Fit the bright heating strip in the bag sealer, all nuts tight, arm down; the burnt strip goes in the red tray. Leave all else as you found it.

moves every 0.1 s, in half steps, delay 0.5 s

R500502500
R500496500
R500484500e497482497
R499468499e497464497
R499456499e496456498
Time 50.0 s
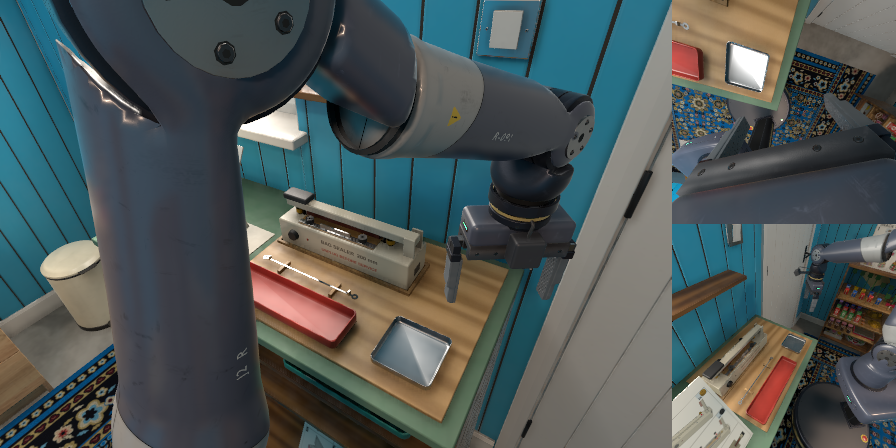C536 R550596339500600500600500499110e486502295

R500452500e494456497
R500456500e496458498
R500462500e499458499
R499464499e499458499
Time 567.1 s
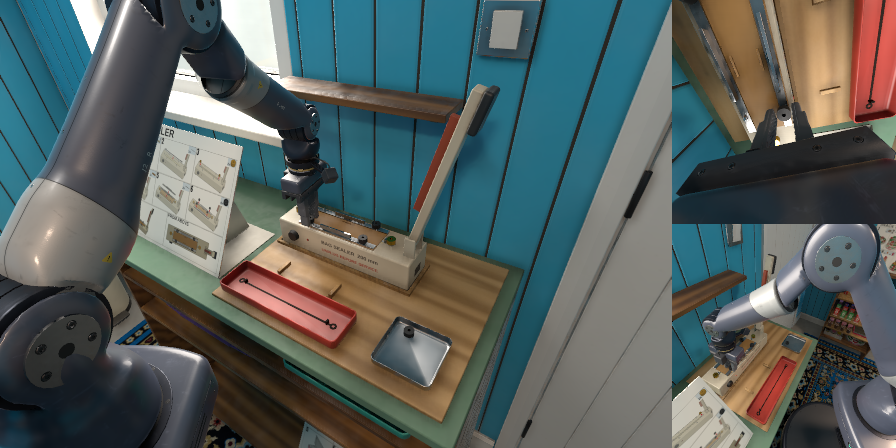C536 R480626429500600500470500405024e453511372

R499500499500384500500
R499500499500382500500
R500500497500384500500
R500502497500384500500
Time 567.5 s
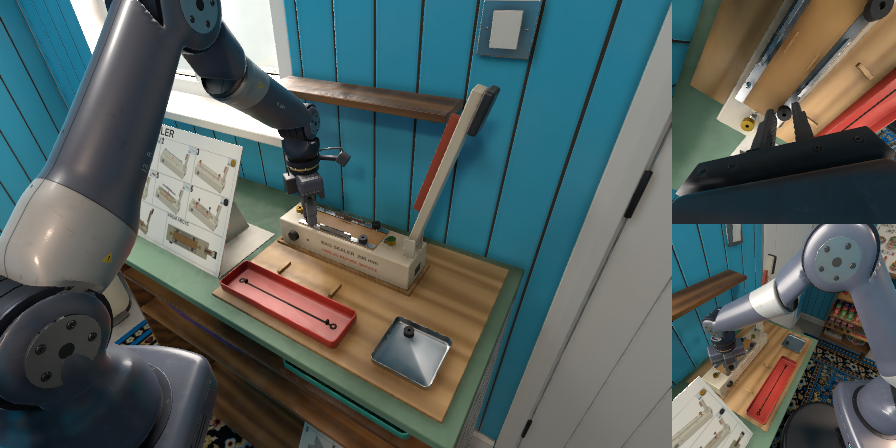C536 R480626430500600500555500417024e453511372

R501502499501384499500
R500502500501384499500
R499500499499382499500
R499500499499382499500
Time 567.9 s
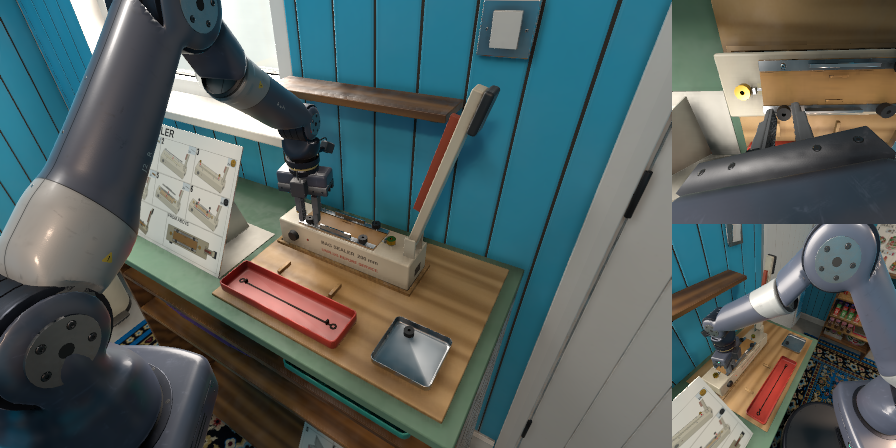C536 R480626429500600500599500490024e453511372

R500500497500384500500
R500502497500386500500
R500502497500382500500
R499502499500382500500
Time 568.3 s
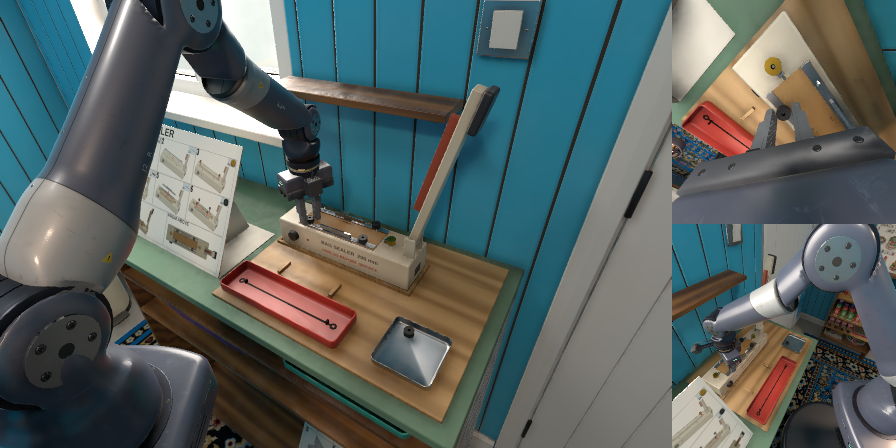C536 R480626429500600500571500571024e453511373

R500500500500392500500
R500500500500434500500
hold
hold
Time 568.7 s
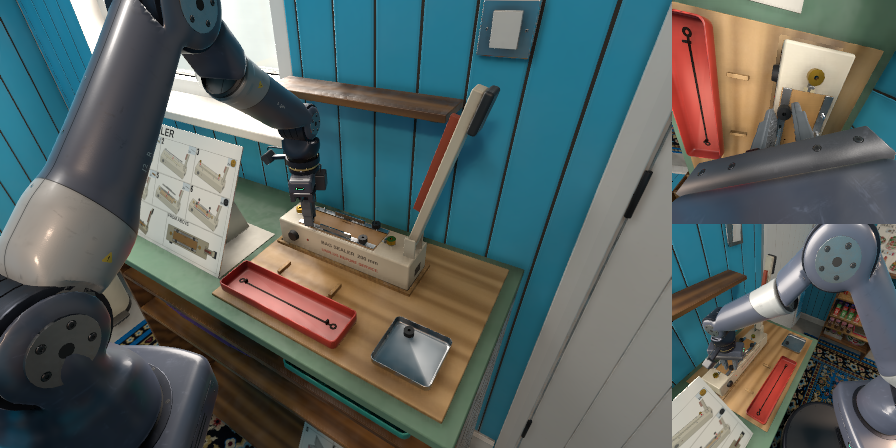C536 R480626429500600500490500599024e453511373

hold
R500502497501518501492
R500502497501540501500
R500500497500574500500
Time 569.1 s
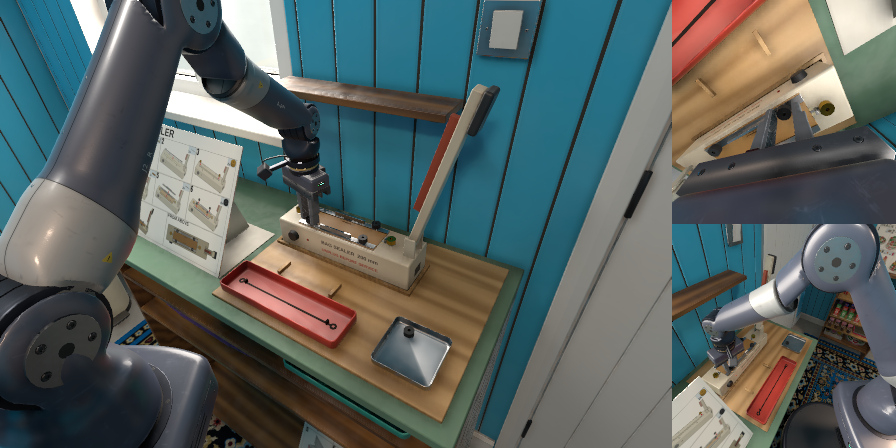C536 R480626430500600500432500574024e453511373

R500500497500602500500
R500500497500612500496
R500500497500614500500
R500500497500616500500
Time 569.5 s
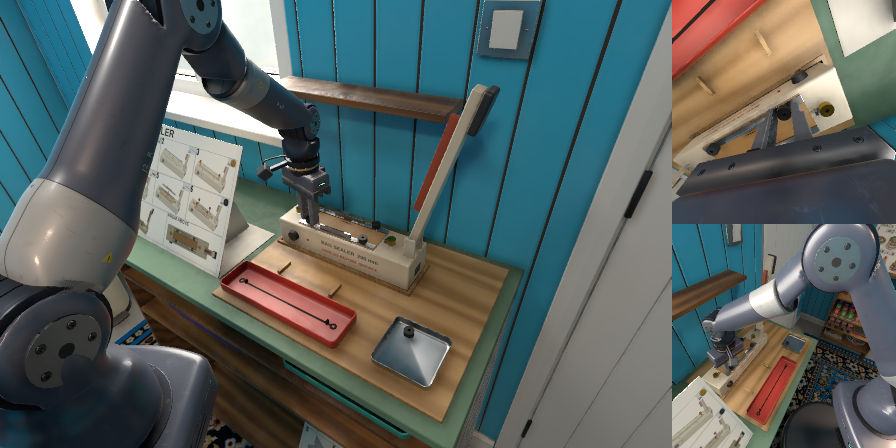C536 R480626430499600500440500580019e454511372

R500500497500618500500
R500500497500616500500
R500500497500614500500
R500500497500614500500
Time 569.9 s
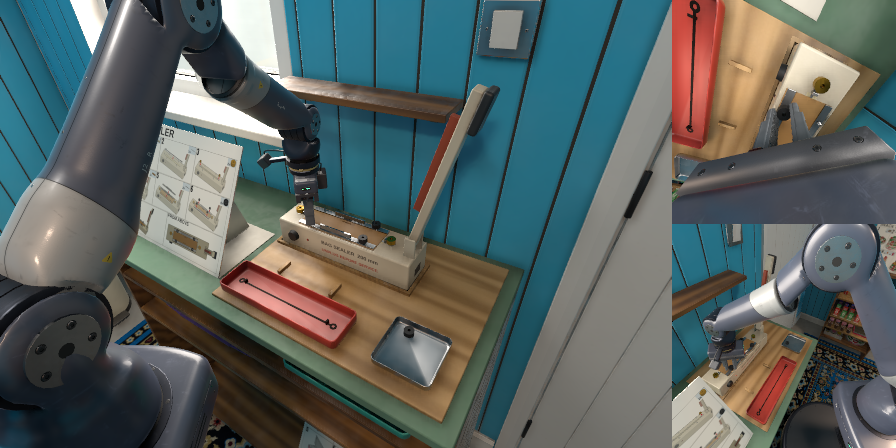C536 R480626429500600500512500599019e453511372

R500500497500618500500
R500500497500616500500
R500500497500616500500
R500500497500616500500
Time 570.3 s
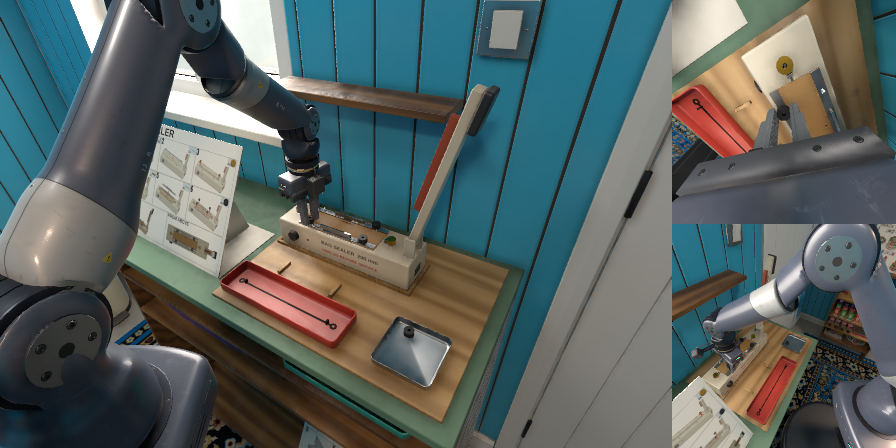C536 R480626429500600500585500553019e453511372

R500500497500618500500
R500500497501618501500
R500500497501618501500
R500500497500614500500
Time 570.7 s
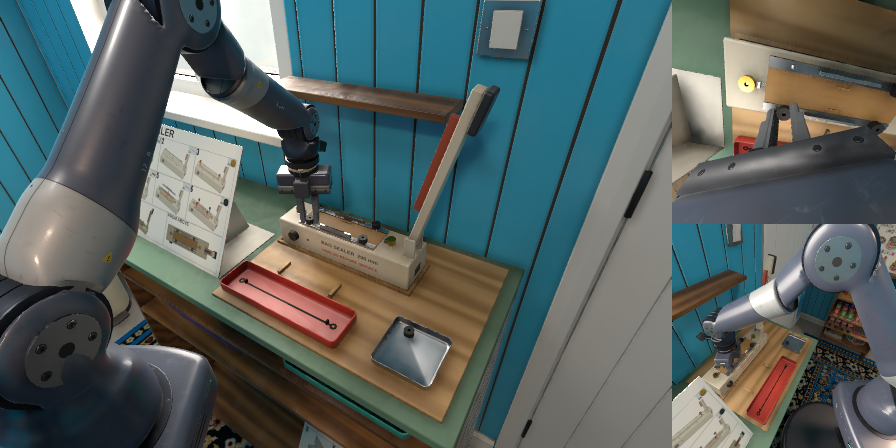C536 R480626429501600500595499468019e453511372

R500500497500616500500
R500502497500616500500
R500502497500616500500
R500502497500616500500
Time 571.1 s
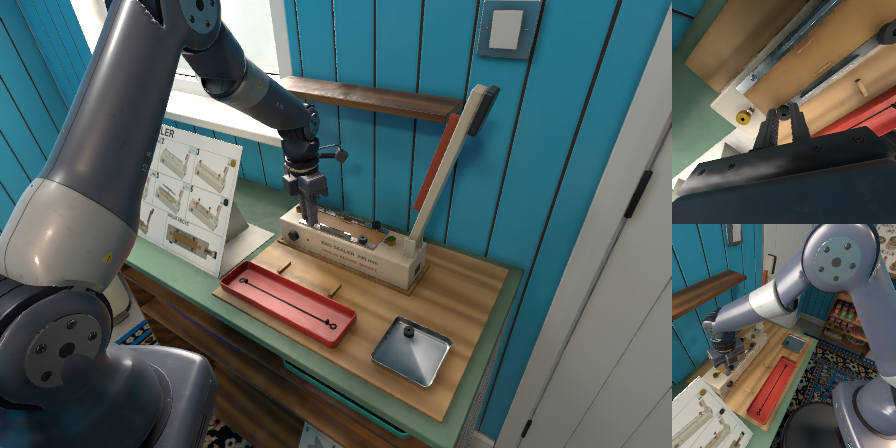C536 R480626429500600500534500406019e453511372

R500500497500616500500
R500500497500616500500
R500502497500608500500
R500500497500566500500
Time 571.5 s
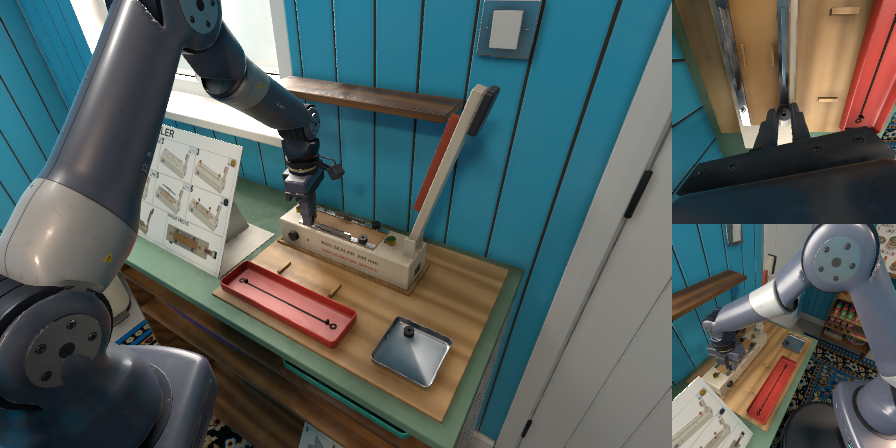C536 R480626429500600500449500414019e453511373

R500500497500524500500
hold
hold
R500500497500482500510
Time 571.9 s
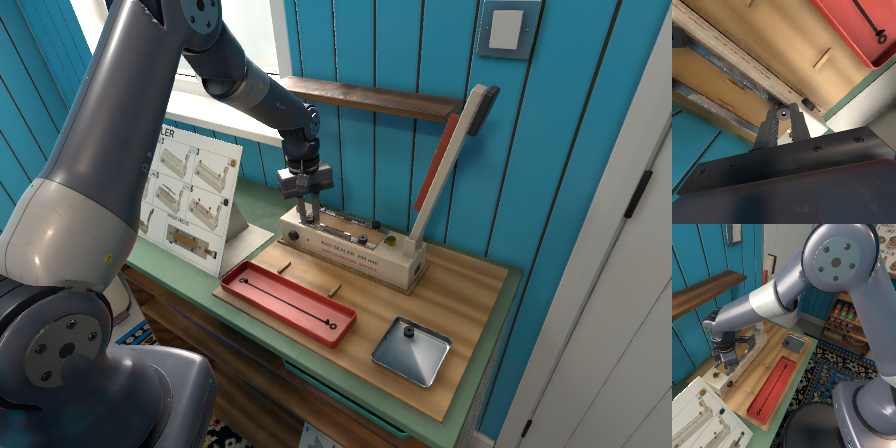C536 R480626430500600500401500485019e453511373

R500500497500458500505
R500500497500426500500
R499502499500398500500
R500502500500386500500
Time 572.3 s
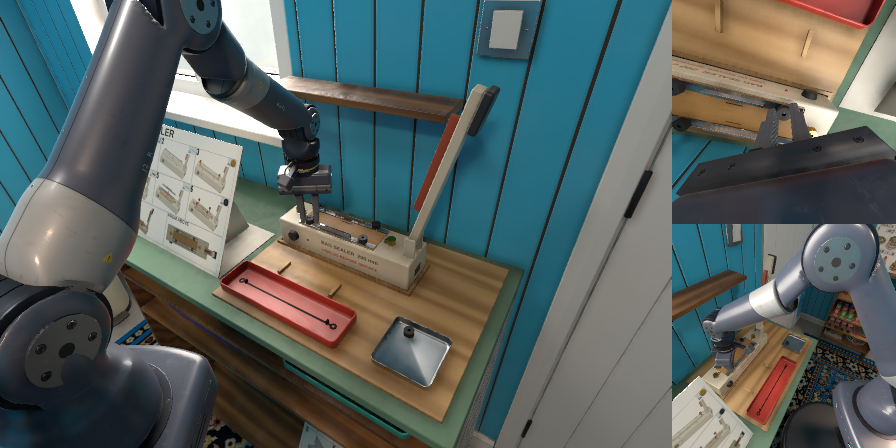C536 R480626430500600500400500505019e453511373

R500502500500384500500
R500500497500384500500
R500500497500384500500
R500502497500384500500
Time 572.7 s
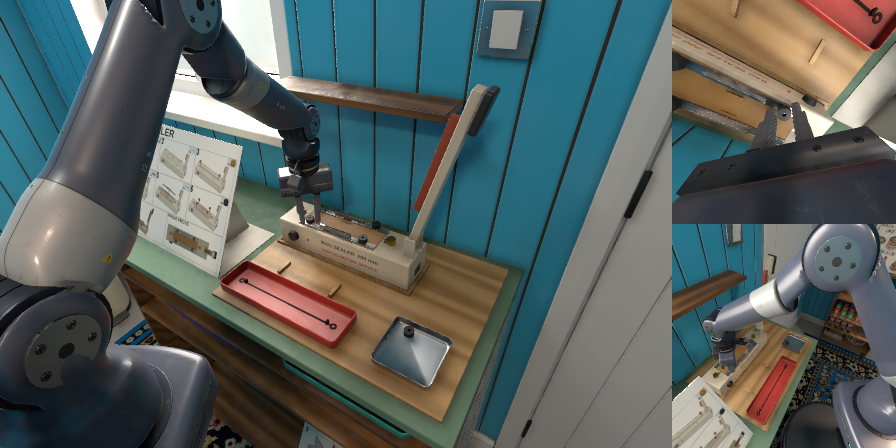C536 R480626429500600500407500463024e453511373

R499502499500384500500
R499500499500384500500
R500500500500384500500
R501502499500384500500
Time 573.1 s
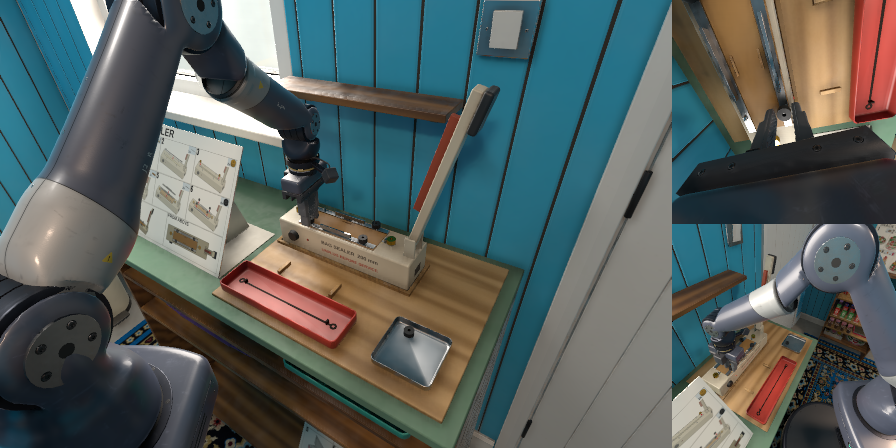C536 R480626429500600500470500405024e453511373

R500502497500382500500
R500500497500384500500
R499500499500386500500
R499502499500386500500
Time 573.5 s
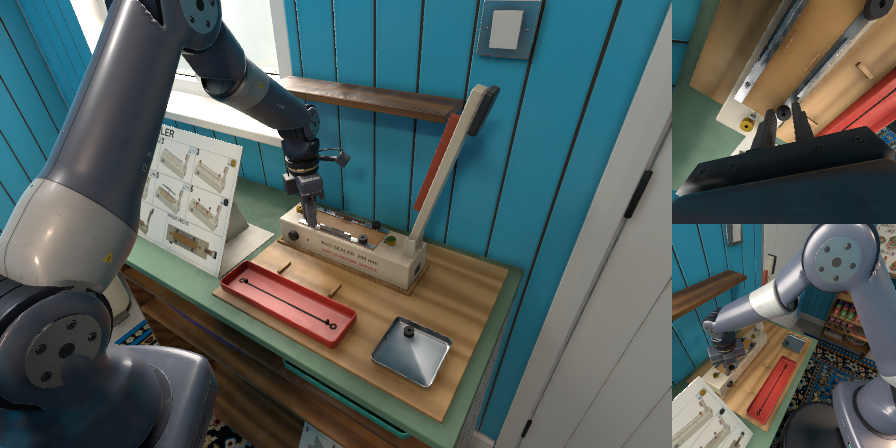C536 R480626429500600500555500416024e453511373

R499502499500384500500
R501500499500384500500
R501500499501384499500
R500502497501384499500
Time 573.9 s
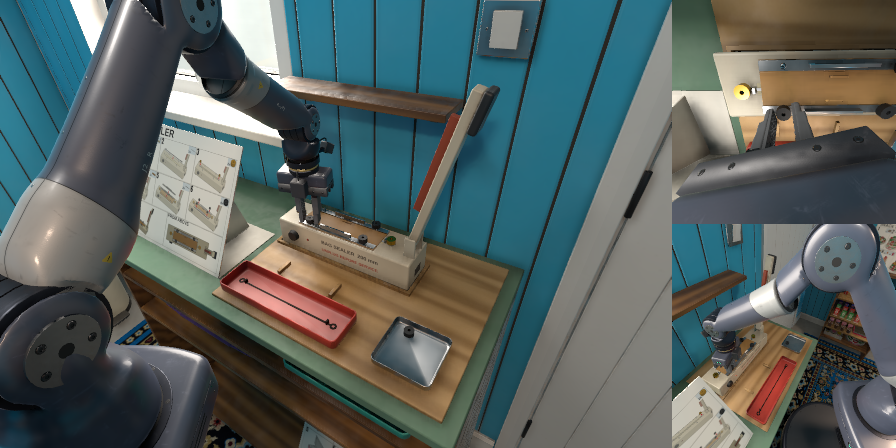C536 R480626429500600500600500490024e453511372

R499502499500384500500
R499500499500382500500
R500500497500384500500
R500500497501384499500
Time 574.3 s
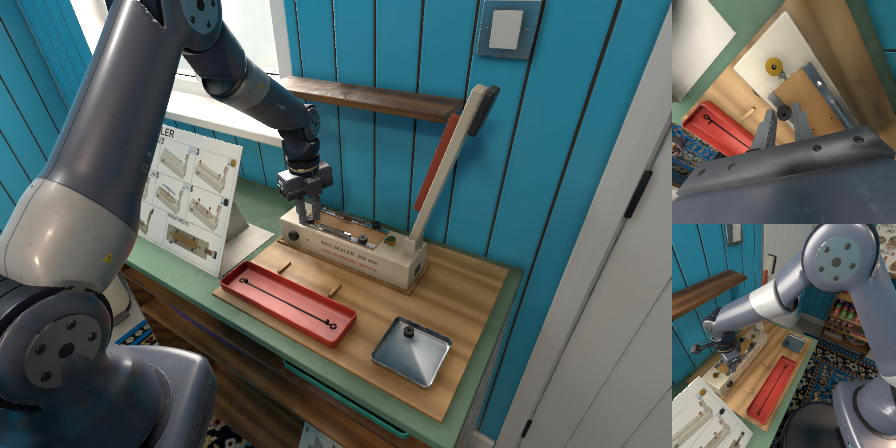C536 R480626429500600500570500571024e454511372

R500502500501390499500
R500502500500434500500
R500502497500478500500
hold
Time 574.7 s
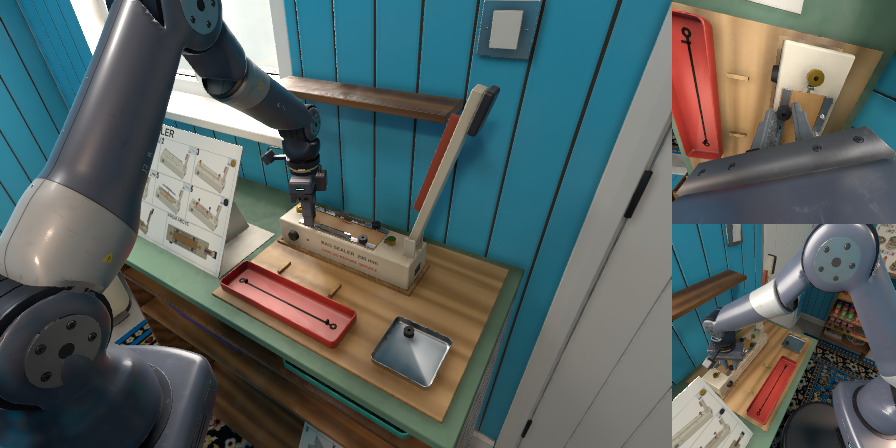C536 R480626429500600500489500599024e454511372

R500500497500500500500
hold
R500502500500504500492
R499502499500518500500
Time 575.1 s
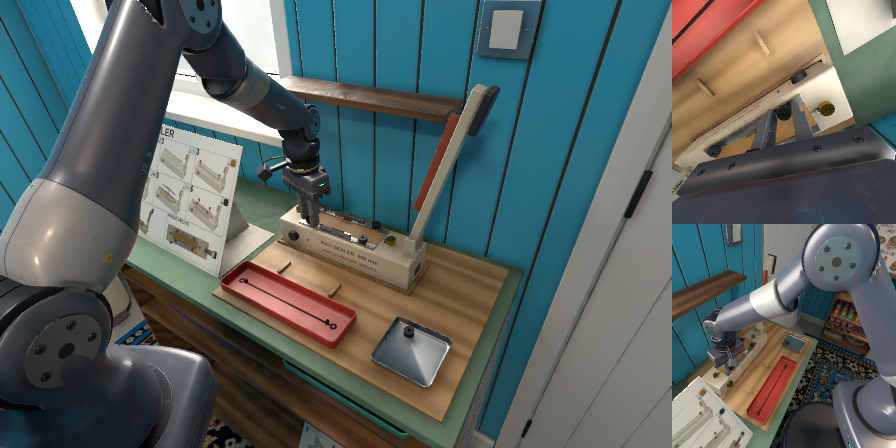C536 R480626430500600500433500574024e454511372

R499500499500538500500
R500500497500572500500
R500500497500602500500
R500500497500614500496
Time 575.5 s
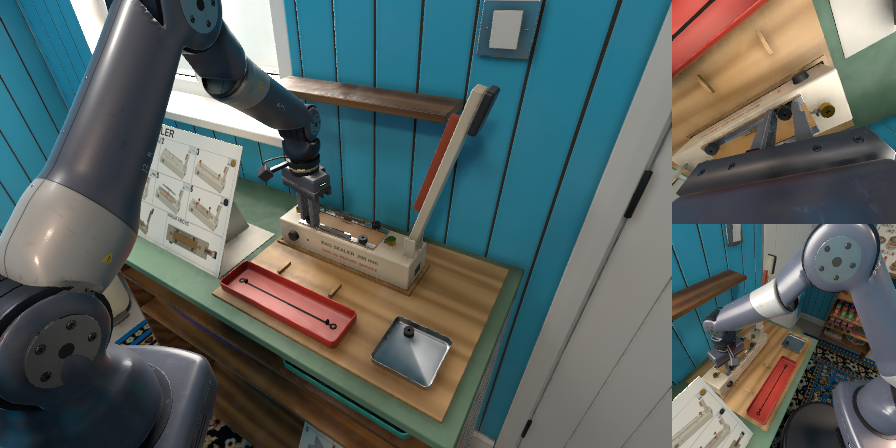C536 R480626429500600500433500574024e454511372

R500500497500616500500
R499500499500618500500
R499500499500616500500
R499500499500616500500
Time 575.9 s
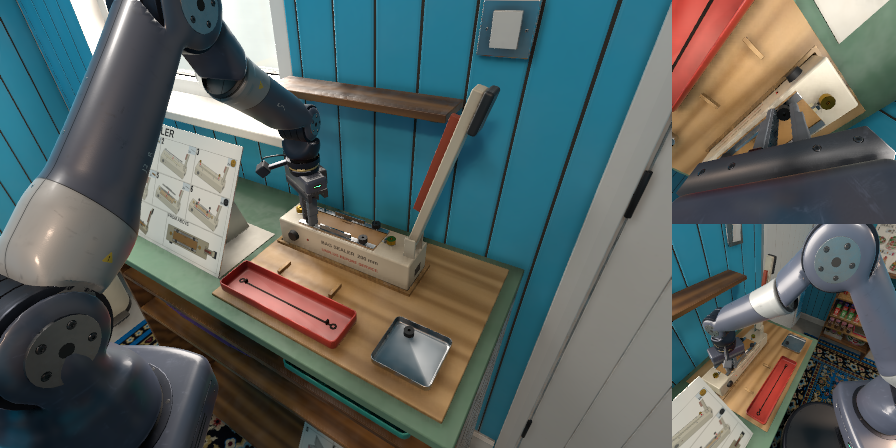C536 R480626429500600500469500595019e453511372

R499500499500614500500
R500500500500616500500
R501500499500618500500
R501500499501616501500
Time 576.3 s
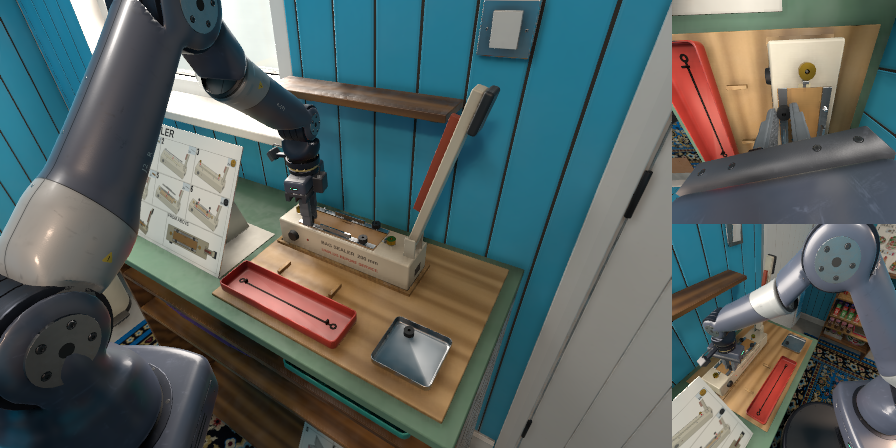C536 R480626429500600500554500584019e453511373

R501500499503616500500
R501500499501616499500
R501500499500618500500
R501500499500616500500
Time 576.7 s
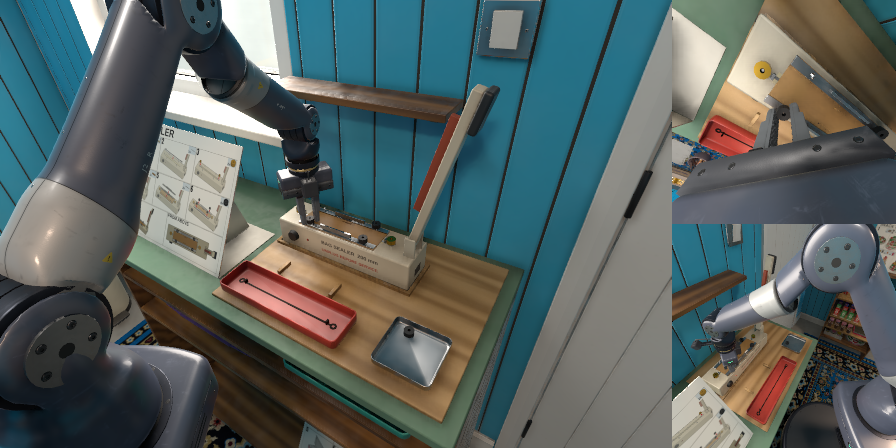C536 R480626429500600499599500512019e453512373

R501500499500616500500
R501500499500616500500
R501500499500616500500
R501500499500618500500
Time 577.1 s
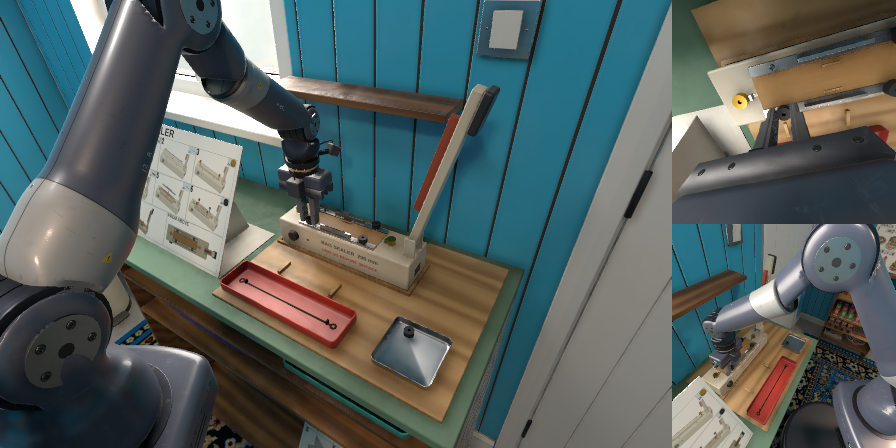C536 R480626429500600500571500430019e453511373

R501500499500618500500
R501500499501616499500
R500500497501616499500
R500500497500618500500
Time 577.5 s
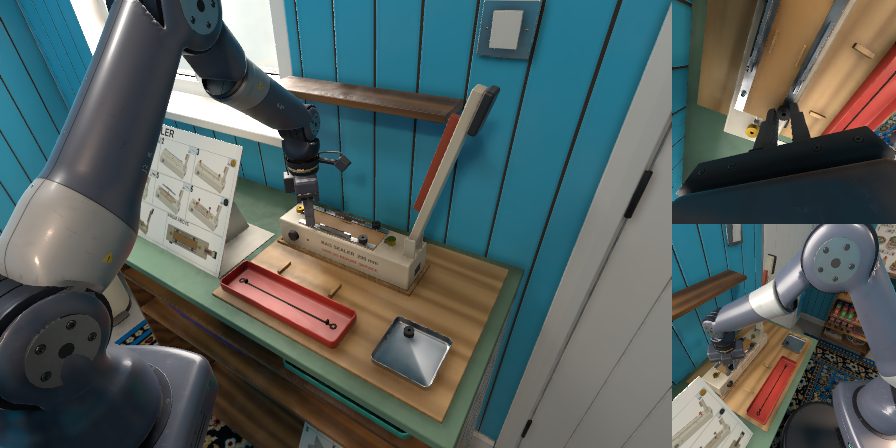C536 R480626429500600500491500400019e454512373

R500500497500608500500
R500500497500568500500
R500500497500522500500
hold
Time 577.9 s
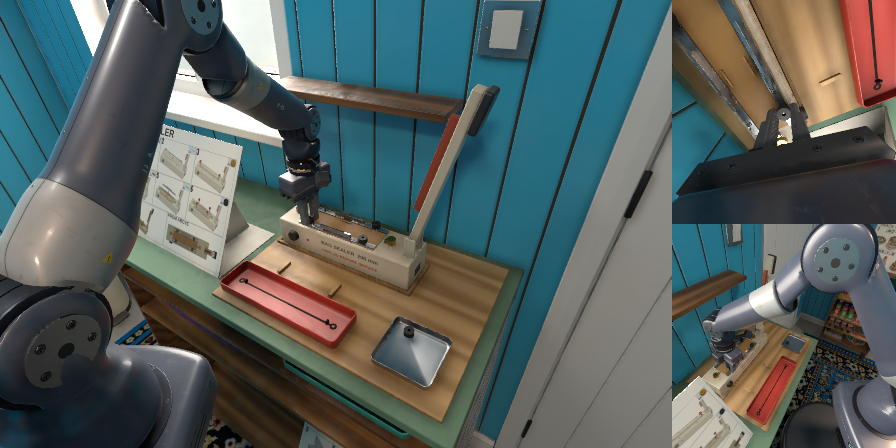C536 R480626430500600500417500445019e454511373

hold
R500500497500482500510
R500500497500460500505
R500502497500428500500
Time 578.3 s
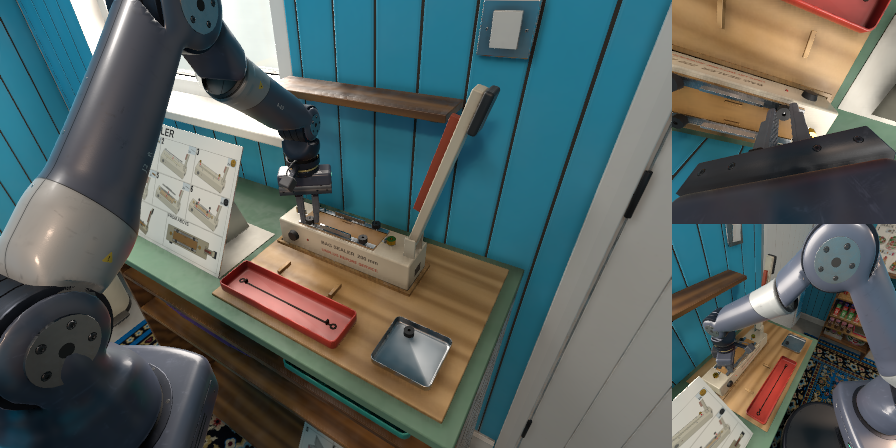C536 R480626430500600500400500504019e453511373

R499502499500398500500
R500502500500386500500
R500500500500384500500
R500500497500384500500
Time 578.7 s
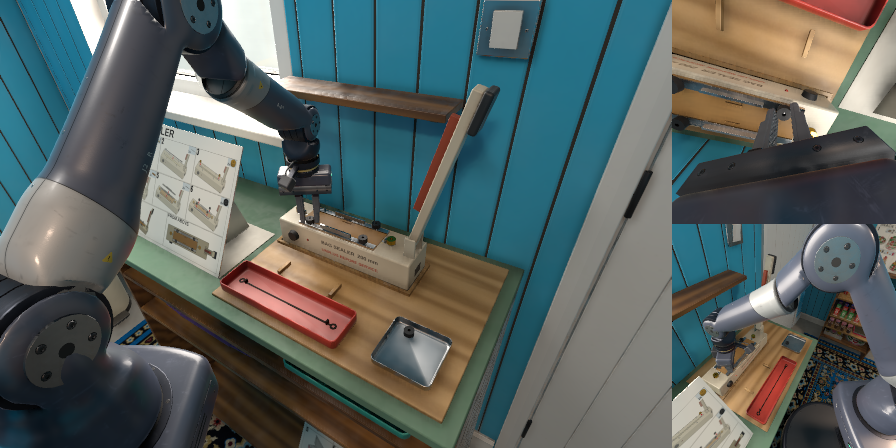C536 R480626429500600500400500495029e454511372

R500500497500384500500
R500502497500384500500
R499502499500382500500
R499502499500384500500
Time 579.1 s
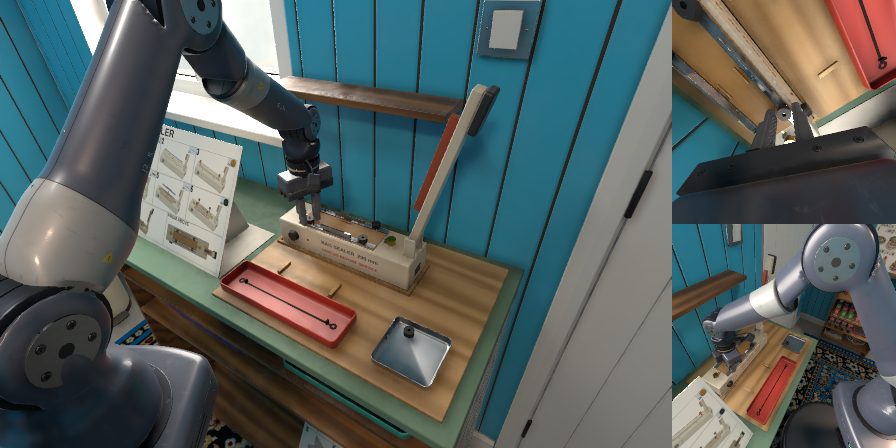C536 R480627430500600500431500427024e454512373

R500500500500384500500
R501500499500384500500
R500502497500384500500
R500502497500386500500
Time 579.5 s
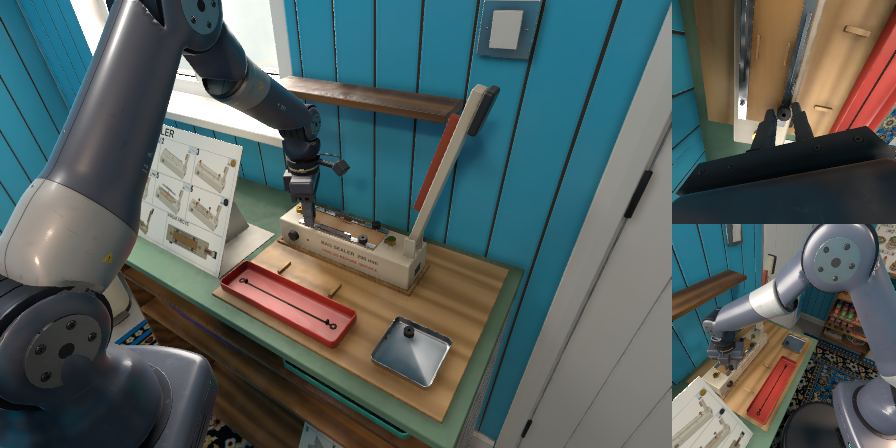C536 R480626429500600500514500401024e454512373

R499500499500384500500
R499500499500382500500
R499500499500384500500
R501502499500386500500
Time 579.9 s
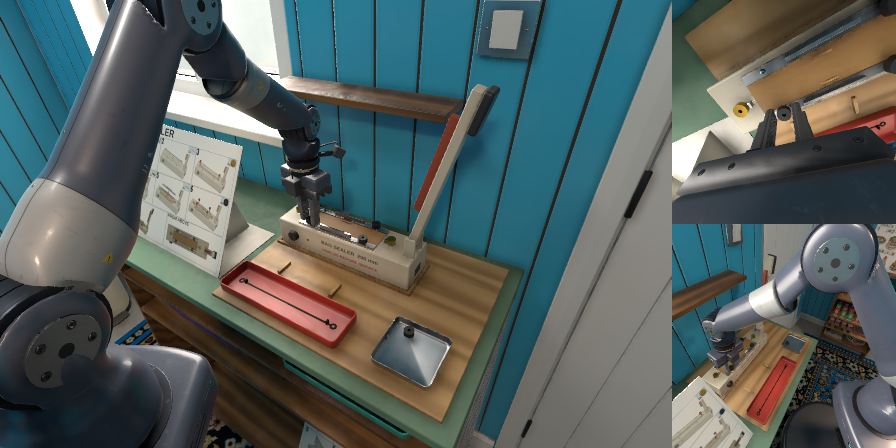C536 R480626429500600499586500448024e454512373

R501502499500384500500
R500502497500382500500
R499500499500382500500
R499500499500384500500
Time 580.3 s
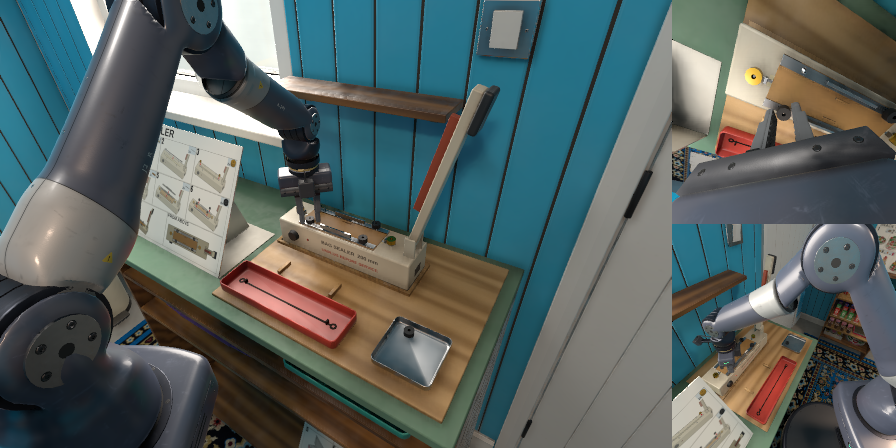C536 R480626429500600500594500534024e453511373

R499500499500386500500
R500502497501384501500
R500502497501392501500
R501502499501432499500
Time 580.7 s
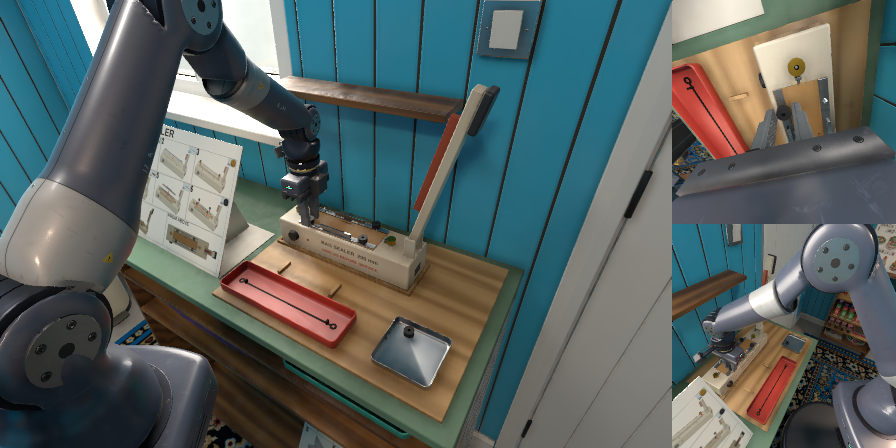C536 R480627429500600500533500595024e453512373

R500500500501476499500
R499500499500496500500
hold
R500502497500504500492
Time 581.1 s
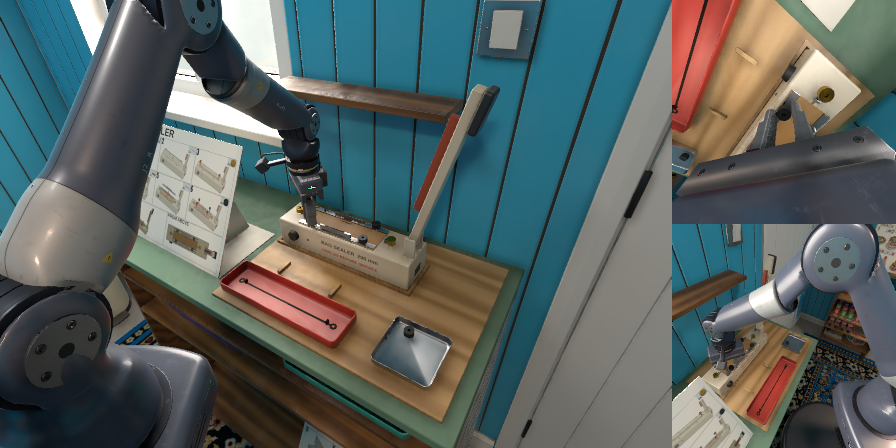C536 R480626429499600500449500586024e454512373

R500502497500518500500
R499500499500540500500
R500500497500572500500
R500500497500602500500
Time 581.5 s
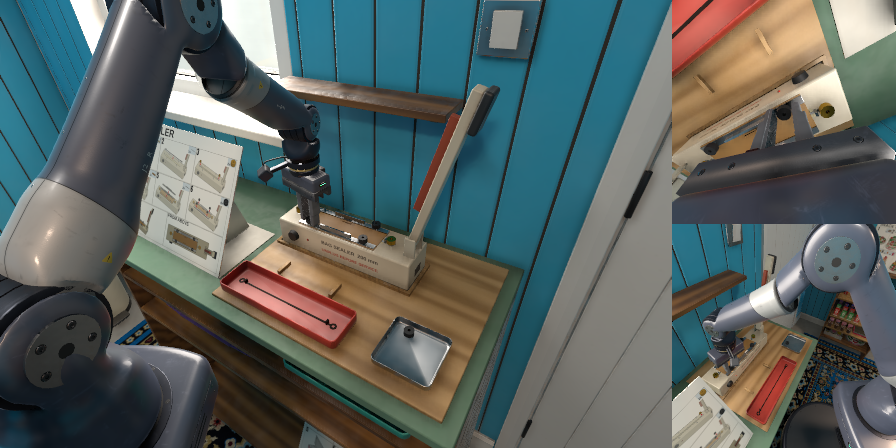C536 R480626429500600500432500574024e453511373

R500500497500614500496
R500500497500614500500
R500500497500616500500
R500500497500618500500
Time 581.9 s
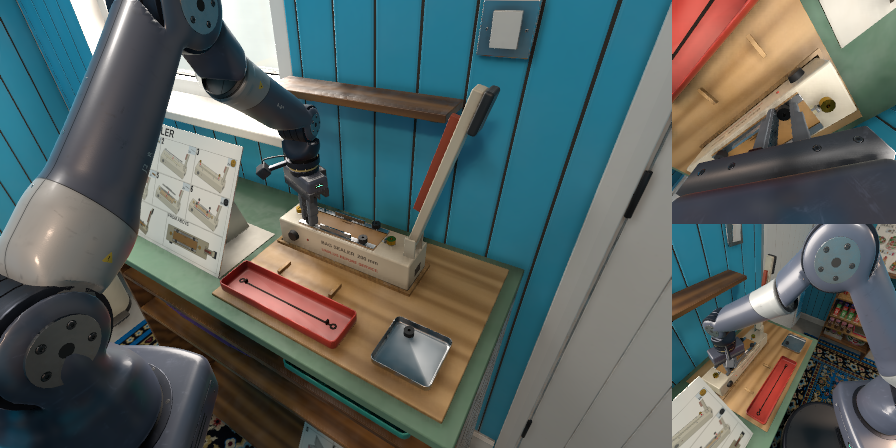C536 R480626429500600500459500591019e453511373

R500500497500616500500
R500500497500618500500
R501500499500614500500
R501500499500616500500
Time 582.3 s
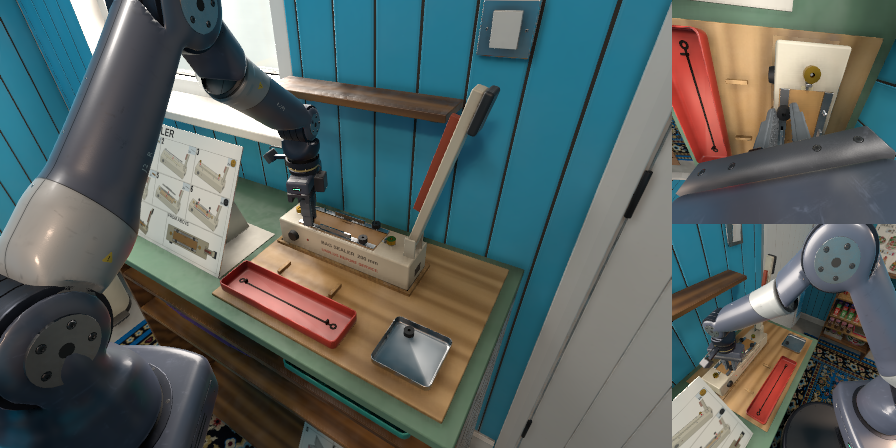C536 R480627429500600500544500590019e453511373

R501500499500618500500
R501500499500618500500
R501500499501618499500
R501500499501618499500
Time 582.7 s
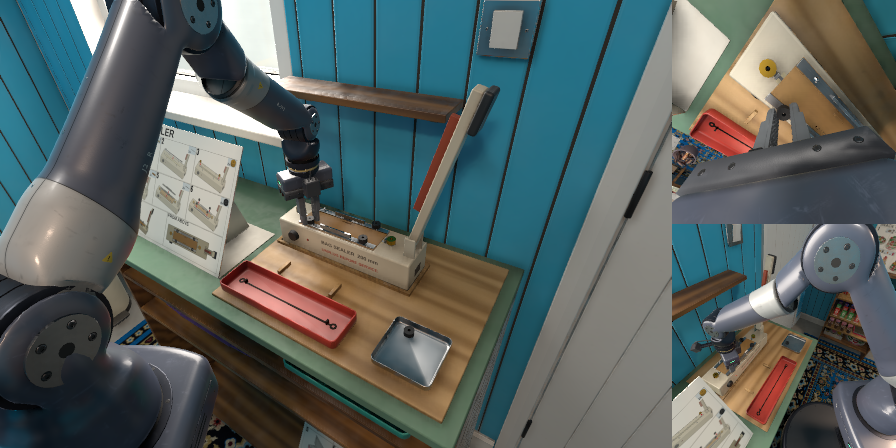C536 R480627429500600500597500523019e453511373

R501500499500616500500
R501500499500614500500
R501500499501616499500
R501500499501618499500
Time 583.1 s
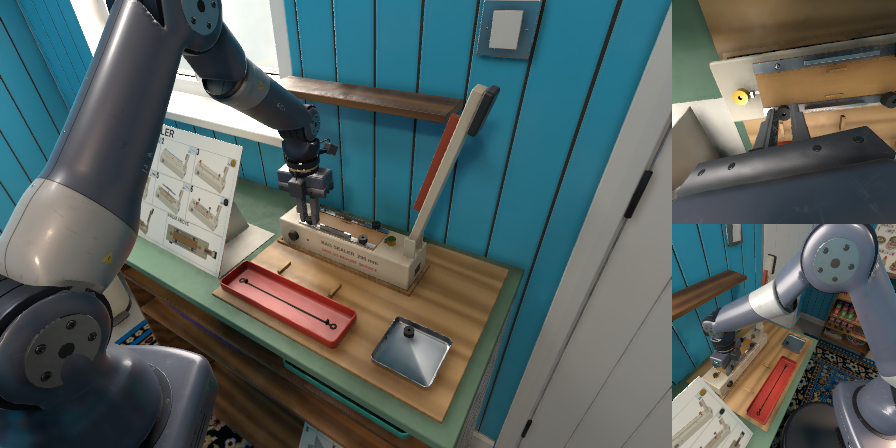C536 R480627429500600500579500439019e453512373

R501500499500616500500
R501500499500618500500
R500500497500616500500
R500500497500616500500
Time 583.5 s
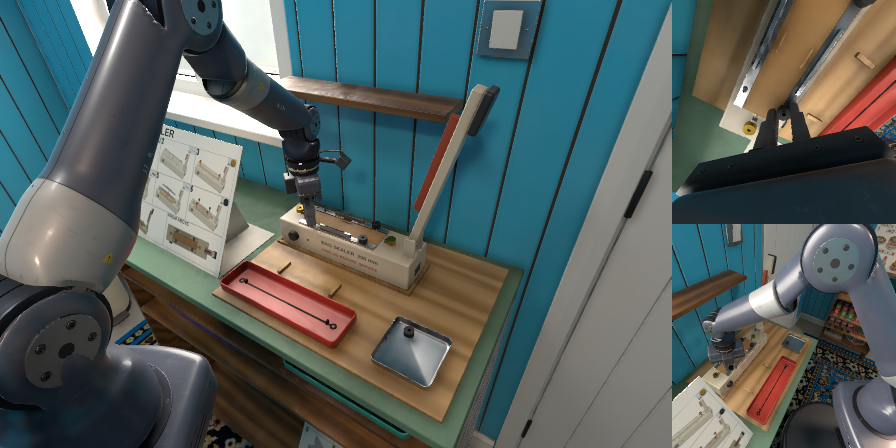C536 R480627429500600500502500400019e453512373

R500500497500616500500
R500500497500610500500
R500500497500568500500
hold
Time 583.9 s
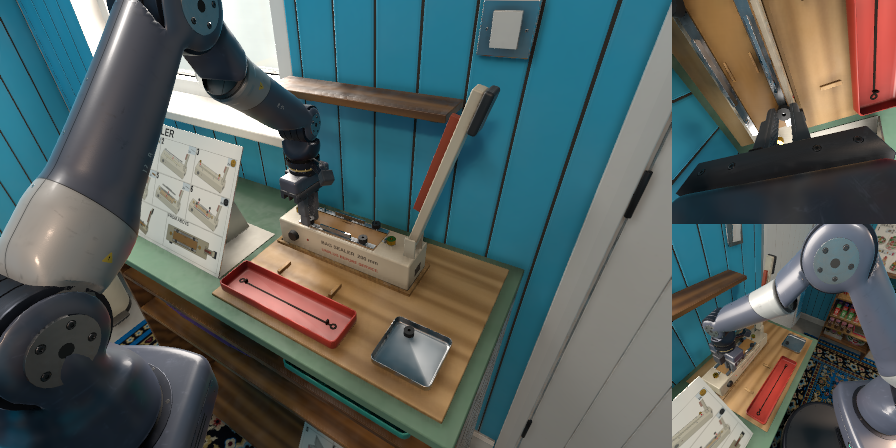C536 R480627429500600500423499436019e454512373

hold
hold
R500500497500482500510
R500500497500460500505
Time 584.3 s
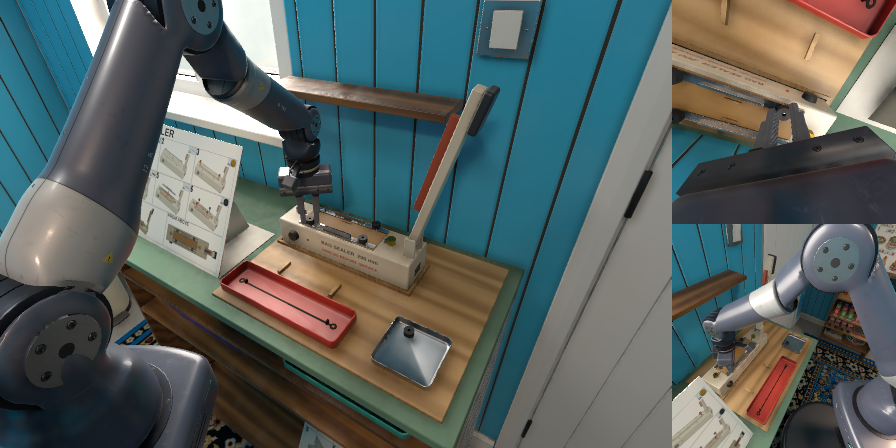C536 R480627429499600500400499503019e454512373

R501502499501430499500
R500502500501406499500
R499502499500394500500
R499500499500392500500
